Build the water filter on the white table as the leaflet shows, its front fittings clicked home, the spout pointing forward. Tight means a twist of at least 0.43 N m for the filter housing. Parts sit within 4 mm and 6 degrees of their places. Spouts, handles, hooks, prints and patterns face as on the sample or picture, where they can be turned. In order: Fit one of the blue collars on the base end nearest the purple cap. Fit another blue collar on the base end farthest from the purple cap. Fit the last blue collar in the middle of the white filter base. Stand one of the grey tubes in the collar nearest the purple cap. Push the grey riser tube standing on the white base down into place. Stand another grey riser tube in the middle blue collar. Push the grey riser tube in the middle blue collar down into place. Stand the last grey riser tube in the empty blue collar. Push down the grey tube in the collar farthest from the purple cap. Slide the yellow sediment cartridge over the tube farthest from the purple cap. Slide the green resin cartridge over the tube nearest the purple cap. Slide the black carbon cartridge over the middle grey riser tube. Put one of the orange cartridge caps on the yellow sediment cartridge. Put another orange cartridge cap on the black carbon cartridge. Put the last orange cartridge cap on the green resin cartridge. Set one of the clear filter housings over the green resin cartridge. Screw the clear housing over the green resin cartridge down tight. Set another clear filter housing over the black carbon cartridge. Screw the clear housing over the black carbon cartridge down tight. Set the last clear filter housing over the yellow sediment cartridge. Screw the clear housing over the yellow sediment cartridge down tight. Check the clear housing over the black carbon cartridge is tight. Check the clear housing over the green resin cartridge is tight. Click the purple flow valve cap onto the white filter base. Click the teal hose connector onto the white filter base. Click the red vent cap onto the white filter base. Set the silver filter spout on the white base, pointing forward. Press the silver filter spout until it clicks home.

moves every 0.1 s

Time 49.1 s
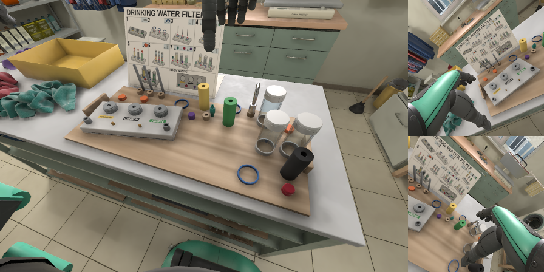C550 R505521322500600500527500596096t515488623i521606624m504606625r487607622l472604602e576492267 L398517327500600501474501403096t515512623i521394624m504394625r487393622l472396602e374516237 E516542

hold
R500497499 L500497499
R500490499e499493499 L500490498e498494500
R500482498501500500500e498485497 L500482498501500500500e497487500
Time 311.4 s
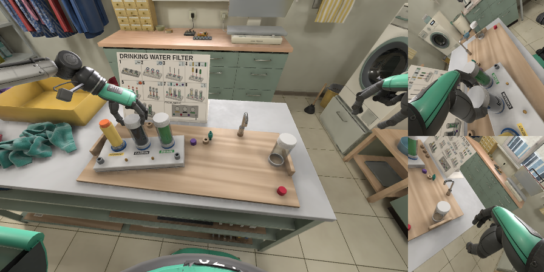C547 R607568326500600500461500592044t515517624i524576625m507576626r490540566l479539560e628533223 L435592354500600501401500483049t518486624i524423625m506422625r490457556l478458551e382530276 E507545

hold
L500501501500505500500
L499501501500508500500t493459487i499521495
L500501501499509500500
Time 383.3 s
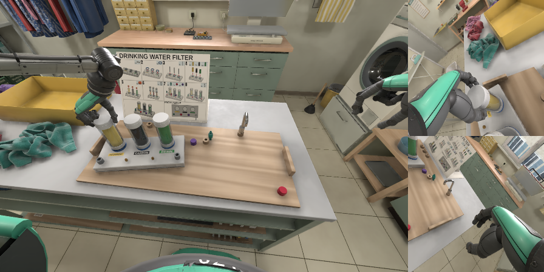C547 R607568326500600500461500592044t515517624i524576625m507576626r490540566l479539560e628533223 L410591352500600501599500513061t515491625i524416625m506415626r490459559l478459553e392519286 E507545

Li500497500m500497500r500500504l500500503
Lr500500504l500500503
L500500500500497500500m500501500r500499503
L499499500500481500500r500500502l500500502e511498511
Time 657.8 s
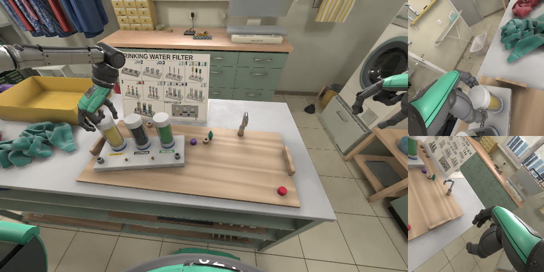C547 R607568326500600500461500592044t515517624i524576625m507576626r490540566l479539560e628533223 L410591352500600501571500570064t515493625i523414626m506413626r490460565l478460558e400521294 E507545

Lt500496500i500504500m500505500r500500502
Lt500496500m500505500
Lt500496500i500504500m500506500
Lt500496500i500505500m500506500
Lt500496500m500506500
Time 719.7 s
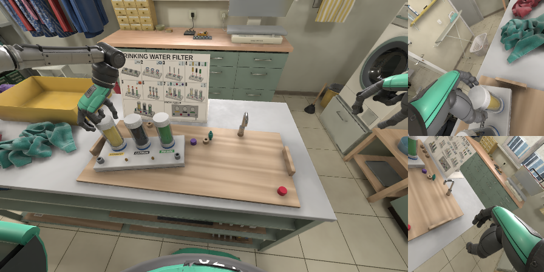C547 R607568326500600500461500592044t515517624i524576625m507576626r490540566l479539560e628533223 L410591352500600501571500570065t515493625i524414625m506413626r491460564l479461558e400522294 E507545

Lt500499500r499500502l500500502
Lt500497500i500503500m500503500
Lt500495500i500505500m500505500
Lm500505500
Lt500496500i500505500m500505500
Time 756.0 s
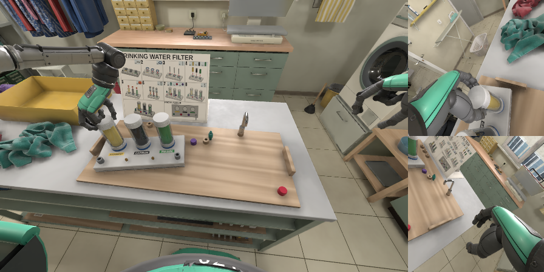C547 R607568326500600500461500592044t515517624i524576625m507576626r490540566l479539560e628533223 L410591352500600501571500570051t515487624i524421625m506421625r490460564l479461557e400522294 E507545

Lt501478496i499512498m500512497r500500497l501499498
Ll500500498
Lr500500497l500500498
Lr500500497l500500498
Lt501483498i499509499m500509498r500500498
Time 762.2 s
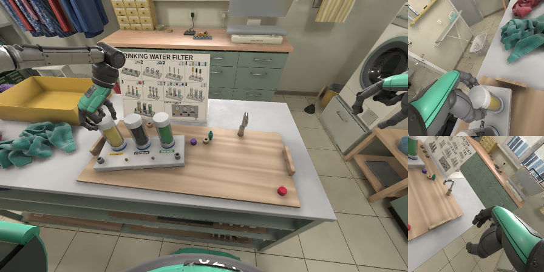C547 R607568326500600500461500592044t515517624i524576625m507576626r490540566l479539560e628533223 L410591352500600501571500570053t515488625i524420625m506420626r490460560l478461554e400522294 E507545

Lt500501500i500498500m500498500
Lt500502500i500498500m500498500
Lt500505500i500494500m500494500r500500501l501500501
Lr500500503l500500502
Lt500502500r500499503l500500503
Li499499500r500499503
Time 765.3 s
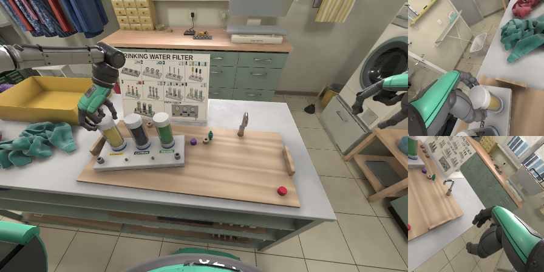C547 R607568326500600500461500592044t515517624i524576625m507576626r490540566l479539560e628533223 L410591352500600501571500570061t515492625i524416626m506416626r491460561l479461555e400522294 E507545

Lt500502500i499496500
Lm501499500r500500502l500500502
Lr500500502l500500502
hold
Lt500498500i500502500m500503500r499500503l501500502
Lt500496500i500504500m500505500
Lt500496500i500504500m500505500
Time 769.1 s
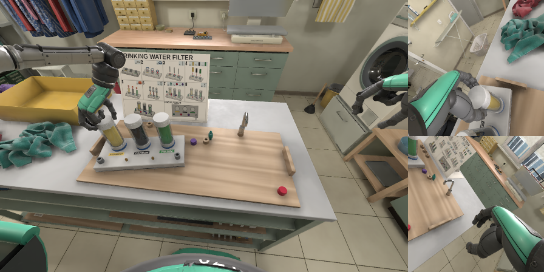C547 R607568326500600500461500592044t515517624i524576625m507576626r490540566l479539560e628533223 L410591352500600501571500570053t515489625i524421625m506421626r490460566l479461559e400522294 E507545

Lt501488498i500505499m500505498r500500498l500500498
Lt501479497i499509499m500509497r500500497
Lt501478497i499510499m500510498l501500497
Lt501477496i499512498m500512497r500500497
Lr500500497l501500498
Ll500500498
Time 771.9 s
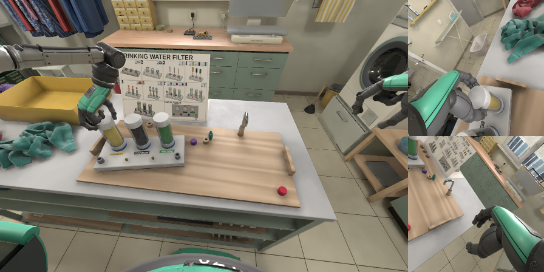C547 R607568326500600500461500592044t515517624i524576625m507576626r490540566l479539560e628533223 L410591352500600501571500570053t515489625i524421625m506421626r491460566l479460559e400522294 E507545

Lt501479497i499508499m500509497r500500497
Lt501478496i499510498m500510497l500500497
Lt501477496i499512498m500512497r500500497
Lr500500497l501500498
Ll501499498
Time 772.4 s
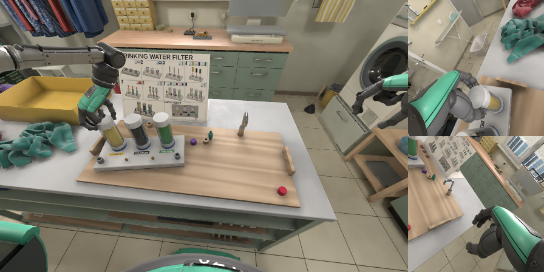C547 R607568326500600500461500592044t515517624i524576625m507576626r490540566l479539560e628533223 L410591352500600501571500570050t515486624i524421625m506421625r490460562l479460556e400522294 E507545

Lr500500497l501499498
hold
Lt501483498i499509499m500509498l500500499
Lt500494500i500503500m500503500r500500501
Lt500501500i500499500m500499500l500500501
Lt500501500i500499500m500499500
Lt500501500i500498500m500498500
Lt500502500i500498500m500498500
Lt500505500i500494500m500494500r500500501l500501501
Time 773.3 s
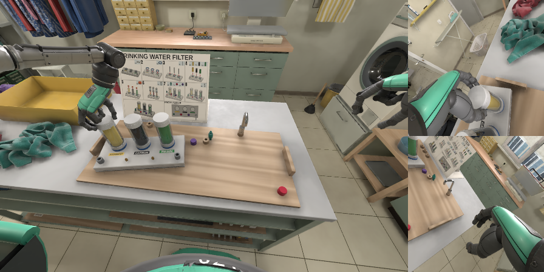C547 R607568326500600500461500592044t515517624i524576625m507576626r490540566l479539560e628533223 L410591352500600501571500570056t515489625i524419625m506419625r491460561l479460555e400522294 E507545

Lr500500502l500501502
Lt500502500l500501503
Lm500499500r500500502
Li499500500r500500502l500500502
Ll500500502
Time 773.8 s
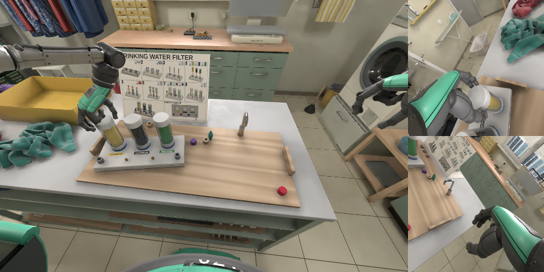C547 R607568326500600500461500592044t515517624i524576625m507576626r490540566l479539560e628533223 L410591352500600501571500570064t515493625i524414625m506414625r491460564l479461559e400522294 E507545

Lt500498500i500503500m500503500r499500503
Lt500496500i500505500m500505500
Lt500496500i500505500m500505500
Lt500496500i500505500m500505500
Lt500496500i500505500m500505500
Lt500496500i500505500m500505500
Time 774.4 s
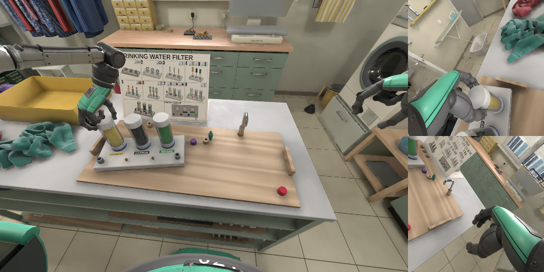C547 R607568326500600500461500592044t515517624i524576625m507576626r490540566l479539560e628533223 L410591352500600501571500570053t515489625i524421625m506421626r490460566l478461559e400522294 E507545

Li500502500m500502499r500499499
Lt500488499i499505500m500505499r500499498l501500498
Lt501479497i499509499m500509498r500500497
Lt501478497i499510499m500510498r500500497l501500497
Lt501477496i499512498m500512497r500500497
Li499513498r500500497l501500498
Lr500500497l500500498
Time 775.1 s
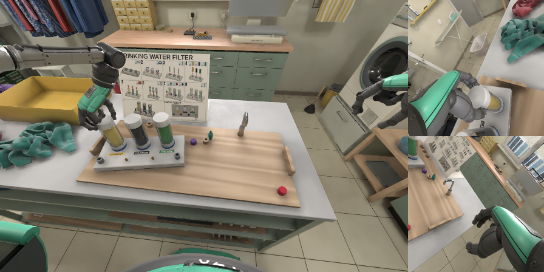C547 R607568326500600500461500592044t515517624i524576625m507576626r490540566l479539560e628533223 L410591352500600501571500570050t515487624i524421625m506421625r490460562l479461556e400522294 E507545

Li499512498l500500498
Lr500499497l500500498
Lt501483498i499509499m500509498r500500498
Lt500494500i499503500m500503500r500500501l501500500
Lt500501500i500499500m500499500l500500501
Lt500501500i500499500m500499500
Lt500501500i500498500m500498500l500500501
Lt500502500i500498500m500498500
Lt500505500i500494500m500494500r500500501
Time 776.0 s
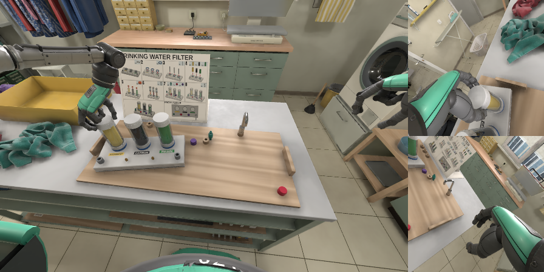C547 R607568326500600500461500592044t515517624i524576625m507576626r490540566l479539560e628533223 L410591352500600501571500570057t515490625i524419625m506418626r490460561l478461555e400522294 E507545

Lr500500502l500500502
Lt500502500l501501502
Lm500499500r500500502l501501503
Lr500500502l500500502
Lr500500502l500500502
Lt500498500i499503500m500503500r500500503
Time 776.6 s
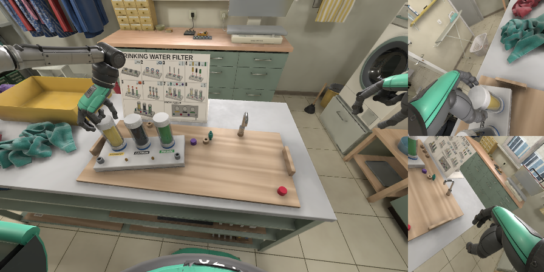C547 R607568326500600500461500592044t515517624i524576625m507576626r490540566l479539560e628533223 L410591352500600501571500570064t515493625i524414625m506414625r490460564l478461558e400522294 E507545

Lt500496500i499505500m500505500
Lm500505500l500500501
Lt500496500i500505500m500505500
Lt500496500i500505500m500505500
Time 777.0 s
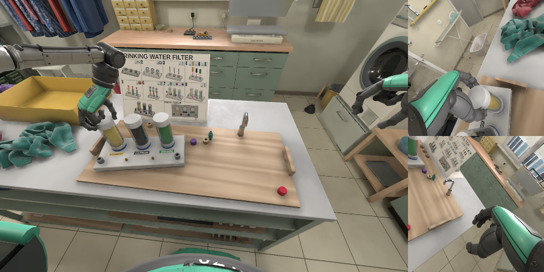C547 R607568326500600500461500592044t515517624i524576625m507576626r490540566l479539560e628533223 L410591352500600501571500570054t515489625i524420626m506420626r490460566l478461560e400522294 E507545

Li500505500m500505500
Li500501500m500502500r500500499
Lt501488498i500505499m500505498r500500498l501499498
Lt501480497i499508499m500509497r500500497
Lt501478496i499510498m500510497r500500497l501499497
Lt501477496i499512498m500512497r500500497
Lr500500497l500500498
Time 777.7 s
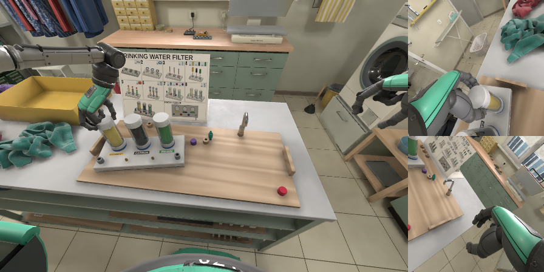C547 R607568326500600500461500592044t515517624i524576625m507576626r490540566l479539560e628533223 L410591352500600501571500570051t515486624i524421625m506421625r490460562l479460556e400522294 E507545

Lr500500497l500500498
Lr500500497l500500498
hold
Lt501483498i499509499m500509498l500500499
Lt500494500i500503500m500503500r500500501
Lt500501500i500499500m500499500l500500501
Lt500501500i500499500m500499500
Lt500501500i500498500m500498500
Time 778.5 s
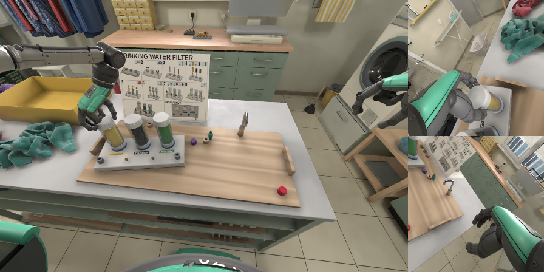C547 R607568326500600500461500592044t515517624i524576625m507576626r490540566l479539560e628533223 L410591352500600501571500570055t515489624i524419625m506419625r490460561l478460555e400522294 E507545

Lt500502500i500498500m500498500
Lt500505500i500494500m500494500r500500501l500500501
Lt500504500m500495500r500500502l500500502
Ll501501503
Lr500500502
Lr500500502l500500502
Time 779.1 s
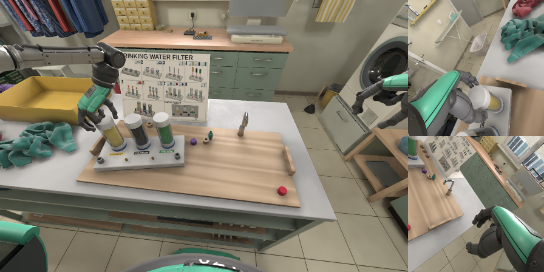C547 R607568326500600500461500592044t515517624i524576625m507576626r490540566l479539560e628533223 L410591352500600501571500570065t515493624i524414625m506414625r491460564l479461558e400522294 E507545

Lr500500502l500500502
Lt500497500i499503500m500503500r499499503
Lt500495500i499506500m500505500
Lm500505500
Lt500495500i500505500m500505500
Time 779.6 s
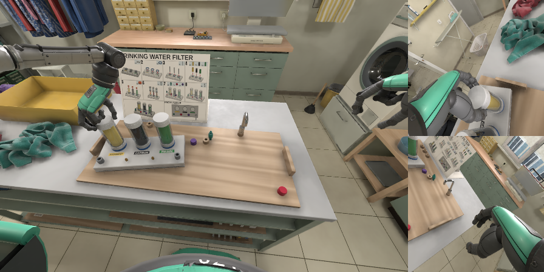C547 R607568326500600500461500592044t515517624i524576625m507576626r490540566l479539560e628533223 L410591352500600501571500570055t515489624i523419625m506419625r490460566l479461560e400522294 E507545

Lt500496500i500505500m500505500
Lt500501500i500501500m500505500
Lt500496500i500502500m500502500r500500499
Lt501487499i500505500m500505499r500500497l500500498
Lt501478497i499509499m500508498l501500497
Lt501478496i499510498m500510497r500500497
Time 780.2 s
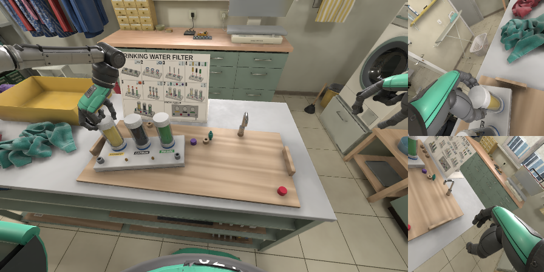C547 R607568326500600500461500592044t515517624i524576625m507576626r490540566l479539560e628533223 L410591352500600501571500570051t515487624i524421625m506421626r490460564l479461558e400522294 E507545

Lt501477496i499512498m500512497r500500497l501499497
hold
Li499512499r500500497l500500498
Lr500499497l500500498
hold
Lt501483498i499509499m500509498r500500498
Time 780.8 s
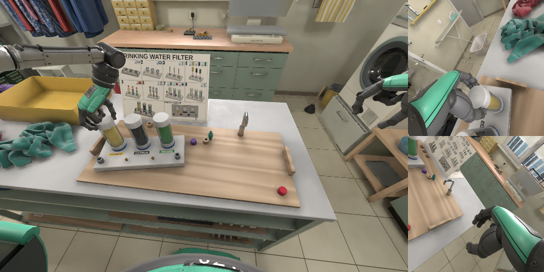C547 R607568326500600500461500592044t515517624i524576625m507576626r490540566l479539560e628533223 L410591352500600501571500570051t515487624i524421625m506421625r490459559l479460554e400522294 E507545

Lt500494500i500503500m500503500r500501501
Lt500501500i500499500m500499500l500500501
Lt500501500i500498500m500499500
Lt500501500i500498500m500498500
Lt500502500i500498500m500498500
Lt500505500i500495500m500494500r500500501l501500501
Lr500500503l501501502
Lt500502500r500499503l501501504
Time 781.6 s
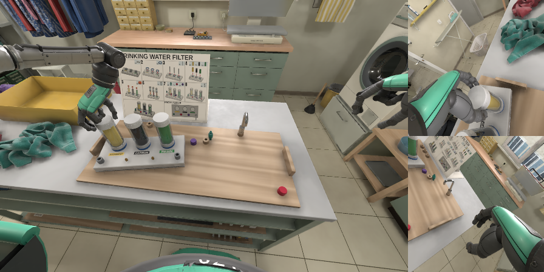C547 R607568326500600500461500592044t515517624i524576625m507576626r490540566l479539560e628533223 L410591352500600501571500570063t515492625i524415626m506415626r490460561l479460555e400522294 E507545

Lr500499503
Lr500500502
Lr500500502l500500501
Lt500498500i500503500m500503500r500500502l500500501
Lt500496500i500505500m500505500
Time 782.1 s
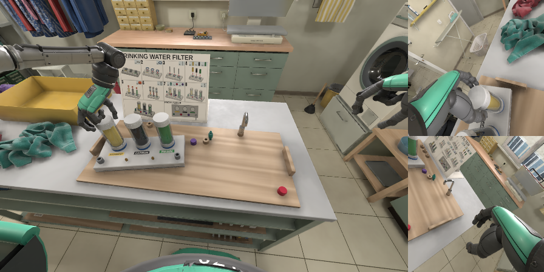C547 R607568326500600500461500592044t515517624i524576625m507576626r490540566l479539560e628533223 L410591352500600501571500570062t515492625i524416626m506415626r490460565l479461559e400522294 E507545

Lt500496500m500505500
Lt500496500i500505500m500505500
Lt500496500i500505500m500505500
Lt500496500i500505500m500505500
Lt500497500i499502500m500502500
Lt500488499i499505499m500505498r500500498l500499498
Lt501480497i499509498m500509497r500500497l501500497
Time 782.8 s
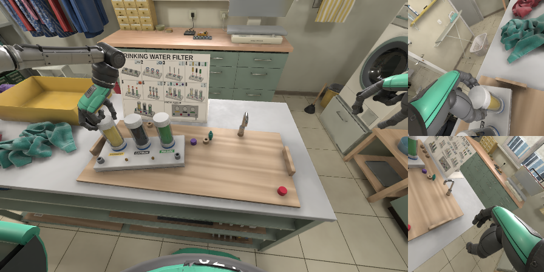C547 R607568326500600500461500592044t515517624i524576625m507576626r490540566l479539560e628533223 L410591352500600501571500570053t515488625i524421626m506421626r490459566l479461559e400522294 E507545

Lt501478496i499510498m500510497
Lt502477496i499512498m500512497r500500497l501499497
Lr500500497l501500498
Lt501478496l500500498
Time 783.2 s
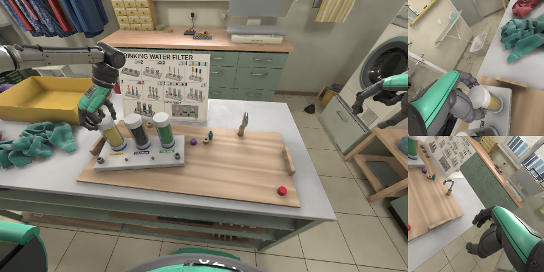C547 R607568326500600500461500592044t515517624i524576625m507576626r490540566l479539560e628533223 L410591352500600501571499570050t515487624i524421625m506421625r490460561l479461555e400522294 E507545

Lr500500497l500500498
hold
Lt501483498i499509499m500509498
Lt500494500i500503500m500503500r500500501
Lt500501500i500499500m500499500l500500501
Lt500501500i500499500m500499500
Lt500501500i500498500m500498500
Lt500502500i500498500m500498500
Lt500505500i500494500m500494500r500500501l500500501
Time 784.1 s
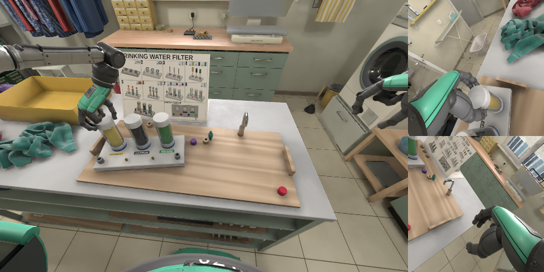C547 R607568326500600500461500592044t515517624i524576625m507576626r490540566l479539560e628533223 L410591352500600501571500570056t515490625i525419625m506418625r490460560l479460554e400522294 E507545

Lm500495500r500500502l501501502
Lt500502500i499496500r500500504l501501503
Lr500500504
Lr500500502l500500502
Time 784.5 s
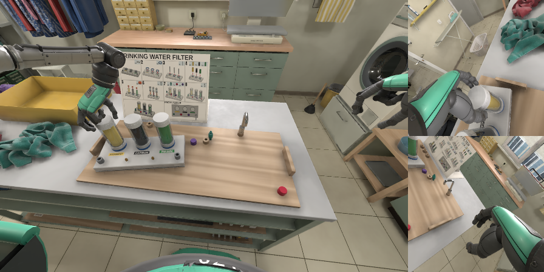C547 R607568326500600500461500592044t515517624i524576625m507576626r490540566l479539560e628533223 L410591352500600501571500570064t515493625i524414625m506414625r491460565l479461558e400522294 E507545

Lr500500502l500500502
Lt500497500i500503500m500503500l500500502
Lt500495500i500505500m500505500
Li500505500
Lt500496500i500505500m500505500
Lt500496500i500505500m500505500
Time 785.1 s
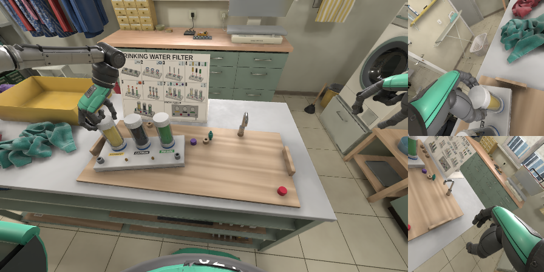C547 R607568326500600500461500592044t515517624i524576625m507576626r490540566l479539560e628533223 L410591352500600501571500570053t515488625i524420625m506420626r491460566l479461559e400522294 E507545

Lt500501500i500505500m500505500
Lt500496500i500502500m500502500
Lt501487499i499505500m500505499r499500498l500499498
Lt501478497i499508499m500508498r500500497l501500497
Lt501477496i499509498m500509497
Lt501477496i499512498m500512497r500500497l501500497
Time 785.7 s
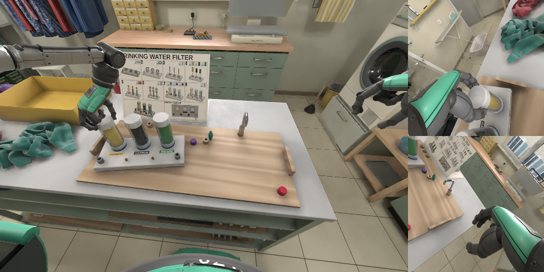C547 R607568326500600500461500592044t515517624i524576625m507576626r490540566l479539560e627533223 L410591352500600501571500570051t515486624i524421625m506421625r490460563l479461557e400522294 E507545

Lr500500497
Ll500500498
Lr500500497l500500498
hold
Lt501483497i499509499m500509498
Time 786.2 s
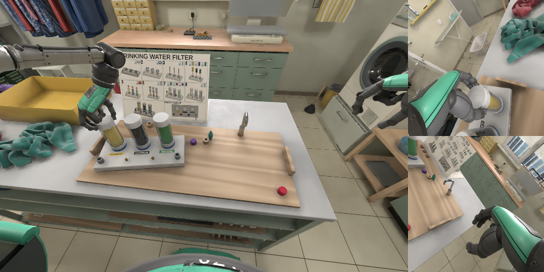C547 R607568326500600500461500592044t515517624i524576625m507576626r490540566l479539560e628533223 L410591352500600501571499570050t515486624i524421625m506421625r491460559l479461553e400522294 E507545

Lt500494500i500503500m500503500r500500501
Lt500501500i500499500m500499500l500500501
Lt500501500i500499500
Lt500501500i500498500m500498500
Lt500502500i500498500m500498500
Lt500505500i500494500m500494500r500500501l500500501
Lt500504500i500495500r500500503l500500502
Lr499499503l501501502
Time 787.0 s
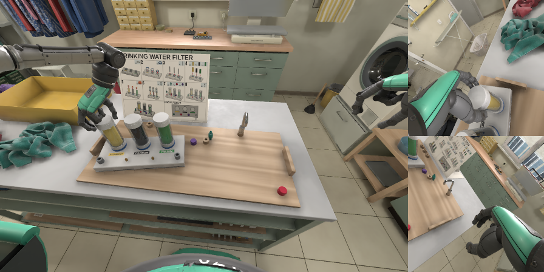C547 R607568326500600500461500592044t515517624i524576625m507576626r490540566l479539560e628533223 L410591352500600501571500570063t515492625i524415625m506415626r491460561l479461555e400522294 E507545

Lr499499503l501501502
Lr500500502l500500502
Lr500500502l500500502
Lt500497500i500503500m501503500r500500502l500499502
Lt500495500i500506500m501505500
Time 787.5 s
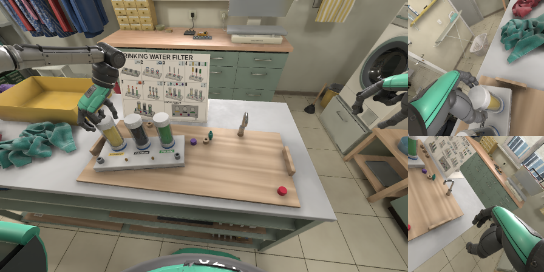C547 R607568326500600500461500592044t515517624i524576625m507576626r490540566l479539560e628533223 L410591352500600501571500570064t515493625i524414625m506414625r490460565l479461558e400522294 E507545

hold
Lt500496500i500505500m500505500l500500501
Lt500496500i500505500m500505500
Lt500501500i500501500m500505500
Lt500496500i499502500m500502499
Lt501487499i499505500m500505499r500500498l501500498
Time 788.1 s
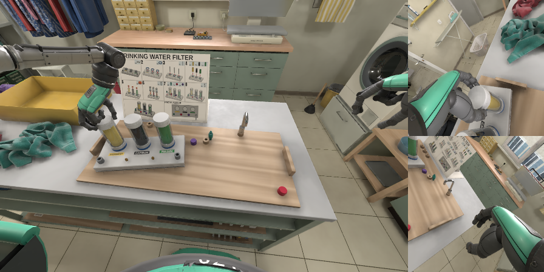C547 R607568326500600500461500592044t515517624i524576625m507576626r490540566l479539560e628533223 L410591352500600501571500570054t515489625i524421625m507421626r490460566l478461560e400522294 E507545

Lt501478497i499509499m499508498r500500497
Lt501478497i499510499m499510498l501500497
Lt501477496i499513498m500512497r500500497l501500497
Lr500500497
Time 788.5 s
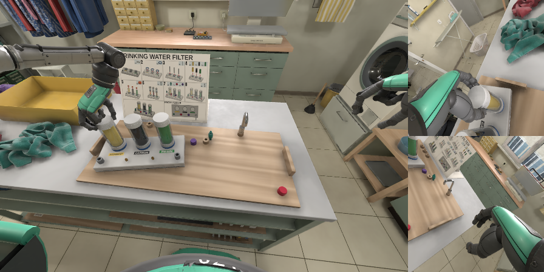C547 R607568326500600500461500592044t515517624i524576625m507576626r490540566l479539560e628533223 L410591352500600501571500570051t515486624i524421625m506421625r490460562l479461556e400522294 E507545

Lm500512497l500500498
Lr500500497l500500498
hold
Lt501483498i499509499m500509498
Lt500494500i500503500m500503500r500500501
Lt500501500i500499500m500499500l500500501
Lt500501500i500499500m500499500
Lt500501500i500498500m500498500
Lt500502500i500498500m500498500
Lt500505500i500494500m500494500r500500501l500500501
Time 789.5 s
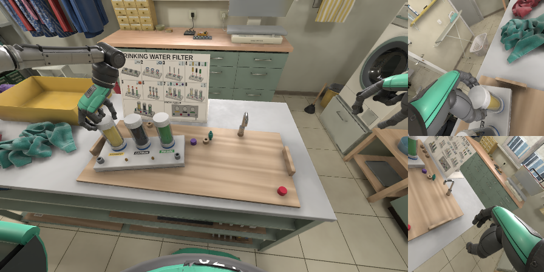C547 R607568326500600500461500592044t515517624i524576625m507576626r490540566l479539560e628533223 L410591352500600501571500570056t515489625i524419625m506419626r490460561l479461555e400522294 E507545

Lm500495500r500500502l500500502
Lt500502500i499496500r500499503l501501502
Lr500499503l501501502
Lr500500502l500500502
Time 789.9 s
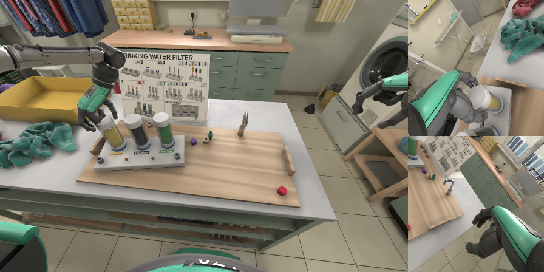C547 R607568326500600500461500592044t515517624i524576625m507576626r490540566l479539560e628533223 L410591352500600501571500570064t515493625i524414626m506414625r490459564l479462557e400522294 E507545

Lr500500502
Lt500498500i500502500m500503500r500500502l500499502
Lt500496500i500504500m500505500
Li500504500m500505500
Lt500496500i500505500m500505500
